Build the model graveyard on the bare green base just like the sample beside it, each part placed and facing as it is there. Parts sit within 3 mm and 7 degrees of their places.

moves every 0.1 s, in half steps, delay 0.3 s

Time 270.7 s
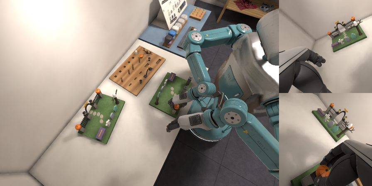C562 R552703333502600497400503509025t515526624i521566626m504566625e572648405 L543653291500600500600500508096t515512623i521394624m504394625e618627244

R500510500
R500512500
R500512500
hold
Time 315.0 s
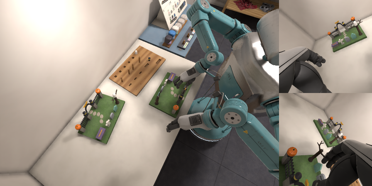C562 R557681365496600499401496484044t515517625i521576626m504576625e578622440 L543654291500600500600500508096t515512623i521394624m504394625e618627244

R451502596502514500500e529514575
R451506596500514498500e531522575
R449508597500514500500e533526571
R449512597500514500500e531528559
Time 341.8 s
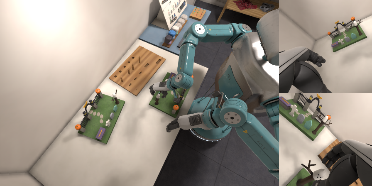C562 R525698350501600498408502540044t515517624i521577625m504576625e572639410 L543654291500600500600500508096t515512623i521394624m504394625e618627244

hold
Rt500503500i500498500m500497500
Rt500505500i500496500m500495500
Ri500496500m500495500
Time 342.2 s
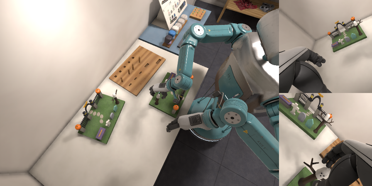C562 R525699350501600498408502540044t515517624i521577625m504576625e572639410 L543654291500600500600500508096t515512623i521394624m504394625e618627244

Rt500504500i500496500m500495500
Rt500504500i500496500m500495500
Rt500504500i500496500m500495500
Rt500504500i500496500m500495500
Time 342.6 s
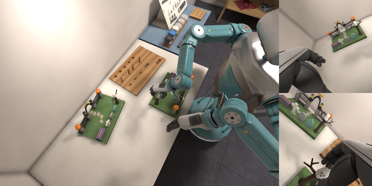C562 R525699350501600498408502540033t515522624i521572625m504570625e572639410 L543654291500600500600500508096t515512623i521394624m504394625e618627244

Rt500504500i500496500m500495500
Rt500504500i500496500m500495500
Rt500505500i500496500m500495500
Rt500505500i500496500m500495500
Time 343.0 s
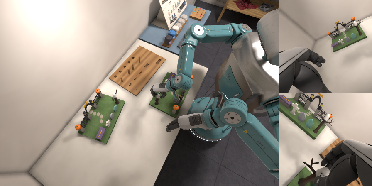C562 R525699350501600498408502540023t516527624i521566625m504563625e572639410 L543654291500600500600500508096t515512623i521394624m504394625e618627244

Rt499502500i500496500m500497500
Rt499499500i500496501m500500499
Ri500496500
Ri500494500
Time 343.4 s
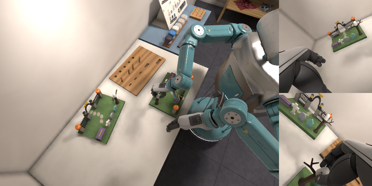C562 R525699350501600498408502540016t516530625i521562625m504560626e572639410 L543653291500600500600500508096t515512623i521394624m504394625e618627244

Rt500506499i500498499m500498500
Rt501511497i500497498m500497499
Rt502513497i500496498m500496499
Rt501511497i500494498
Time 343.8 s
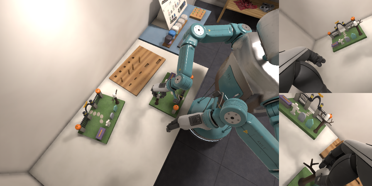C562 R525699350501600498408502540016t515529625i521559626m504560625e572639410 L543654291500600500600500508096t515512623i521394624m504394625e618627244

Rt500507498i500496498m500497499
Ri499496499
hold
hold
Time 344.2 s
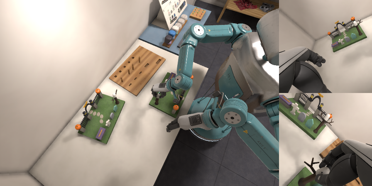C562 R525699350501600498408502540014t516531624i521560625m504560625e572639410 L543653291500600500600500508096t515512623i521394624m504394625e618627244

R500498500
hold
R500498500500496500500
R500498500500492500500
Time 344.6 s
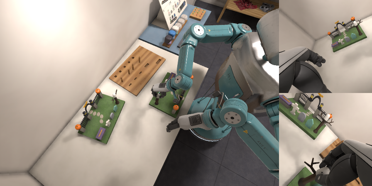C562 R525699350501600498408502540014t516531624i521560626m504560625e572639410 L543654291500600500600500508096t515512623i521394624m504394625e618627244

R500498500500490500500
R500500500500490500500
R500502500
R500502500500496500500
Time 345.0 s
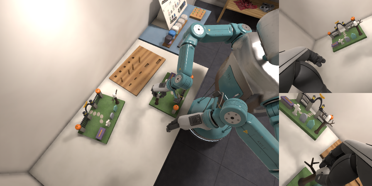C562 R525698350501600498406502535014t516531624i521560626m504560625e572639411 L543653291500600500600500508096t515512623i521394624m504394625e618627244

R500502500
hold
hold
hold
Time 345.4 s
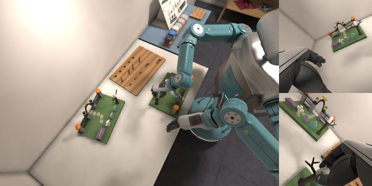C562 R525699350501600498405502532014t516531624i521560626m504560625e572639412 L543654291500600500600500508096t515512623i521394624m504394625e618627244

Rt500503499i500498499m500498499
Rt500501500i500499500m500499500
Rt500499500i500501500m500501500
Rt500499500i500502500m500502500
Rt500498500i500503500m500503500
Rt500497500i500503500m500503500
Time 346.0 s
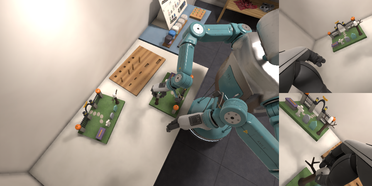C562 R525699350501600498405502532016t516529624i521561626m504560625e572639412 L543654291500600500600500508096t515512623i521394624m504394625e618627244

Rt500492500i500509500m500510500
Rt500487500i500514500m500514500
Rt500485500i500516500m500516500
Rt500491500
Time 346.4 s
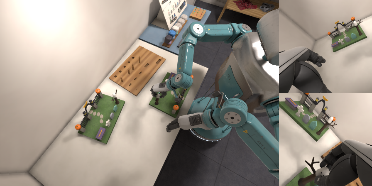C562 R525699350501600498405502532025t515525624i521566626m503566625e572639412 L543654291500600500600500508096t515512623i521394624m504394625e618627244

Rm501506500
Rt500499500
hold
hold
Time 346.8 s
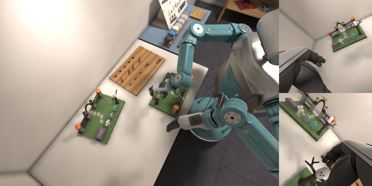C562 R525699350501600498405502532054t515512624i521581626m504582625e572639412 L543654291500600500600500508096t515512623i521394624m504394625e618627244

R500498500
hold
R500496500
R500494500
R500486500
R500470500
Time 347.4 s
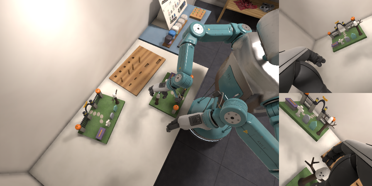C562 R525698350501600498405502532055t515512625i521581626m504582625e572639412 L543654291500600500600500508096t515512623i521394624m504394625e618627244

R502448502
R507424505500496500500e509456509
R520414512500490500500e511448523
R533414522502488500500e511448541
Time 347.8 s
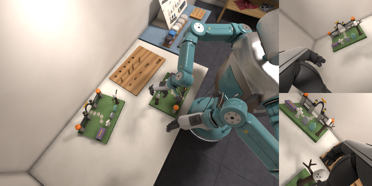C562 R526690350501600498405502532055t515512625i521581626m504582625e572636412 L543654291500600500600500508096t515512623i521394624m504394625e618627244

R550424532502488500500e514450551
R565436543502488500500
R576446549500486500500
R583458555500484500500
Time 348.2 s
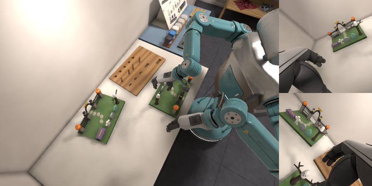C562 R532675354501600499403501525055t515512625i521581626m504582625e575625420 L543653291500600500600500508096t515512623i521394624m504394625e618626244

R587470556502486500500
R589478558502486500500e526476569
R592486560502486498500
R592490560502486498500
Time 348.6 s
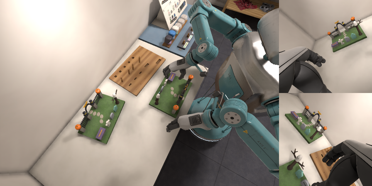C562 R549665365500600499401500514055t515512625i521581626m504582625e579619436 L543654291500600500600500508096t515512623i521394624m504394625e618626244

R591496558502486498500
R587502556502488500500
R570512546502490498500
R546522529502494498500
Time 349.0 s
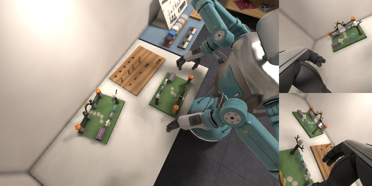C562 R568663377499600499400499504055t515512625i521581626m504582625e584616450 L543653291500600500600500508096t515512623i521394624m504394625e618627244

R522522514500496498500
R508512503
Re504494500
hold
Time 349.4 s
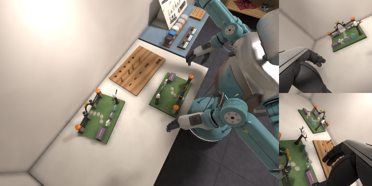C562 R579666384499600500400499499055t515512625i521581626m504582625e587617456 L543654291500600500600500508096t515512623i521394624m504394625e618627244

R500500500
hold
hold
hold
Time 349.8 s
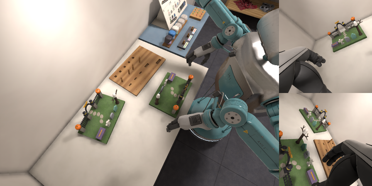C562 R579666384500600500400500498055t515512625i521581626m504582625e588616456 L543654291500600500600500508096t515512623i521394624m504394625e618626244

hold
hold
hold
hold
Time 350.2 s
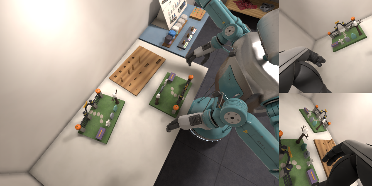C562 R579667384500600500400500498055t515512625i521581626m504582625e588616456 L543654291500600500600500508096t515512623i521394624m504394625e618627244

hold
hold
hold
hold
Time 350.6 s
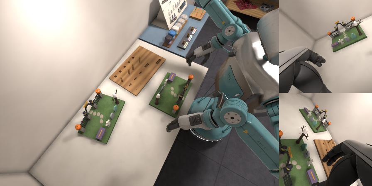C562 R579667384500600500400500498055t515512625i521581626m504582625e588616456 L543653291500600500600500508096t515512623i521394624m504394625e618627244

done
